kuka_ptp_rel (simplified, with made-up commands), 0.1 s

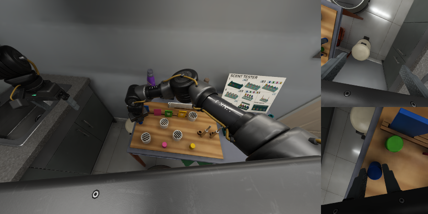R joints 77 -17 -112 66 -63 -13 -29, 487 111 53, 16 7 -98, 40 -92 0, 32. L joints 135 56 -130 125 -76 19 150, 414 395 337, 0 0 -100, 4 100 0, 110. Torso joints 888. Base. Camera 122 -5 713, 57 -4 -82, -8 -100 0

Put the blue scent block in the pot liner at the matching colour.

R: GRIP(0.0)
